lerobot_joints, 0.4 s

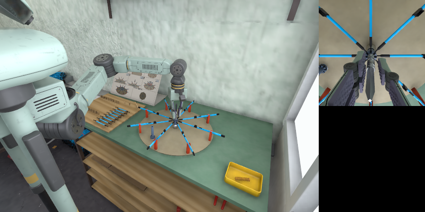R joints -28 106 87 101 74 90 61, 682 -207 101, 1 0 -100, 71 -71 0, 22. Torso joints 598. Base. Camera 25 -530 562, 73 48 -50, 54 -84 -1
{"j1.pos": -27.7, "j2.pos": 106.1, "j3.pos": 86.9, "j4.pos": 101.1, "j5.pos": 73.9, "j6.pos": 89.7, "j7.pos": 61.1, "grip.pos": 18, "t1.pos": 598.0, "forward.pos": 0.0, "left.pos": 0.0, "turn_left.pos": 0.0}

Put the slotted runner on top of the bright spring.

{"j1.pos": -27.9, "j2.pos": 106.3, "j3.pos": 86.6, "j4.pos": 101.0, "j5.pos": 73.7, "j6.pos": 90.0, "j7.pos": 61.2, "grip.pos": 23, "t1.pos": 598.1, "forward.pos": -0.1, "left.pos": 0.1, "turn_left.pos": 0.0}
